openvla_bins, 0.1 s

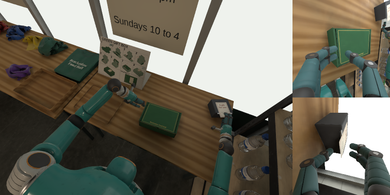R 512 132 916, 37 -61 70, 2 -75 -67, 40, tips 0 -29 145, 12 28 146, -12 28 147. L -34 45 883, 55 46 70, 76 8 -65, 19, tips 0 18 146, 12 -18 147, -12 -17 146. Base. Camera 904, 2 -56 -83

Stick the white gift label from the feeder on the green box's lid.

129 127 129 128 128 128 82 128 128 128 128 128 128 128 128 128 128 128 128 128 128 128 38 128 128 128 128 128 128 128 128 128 128 128 128
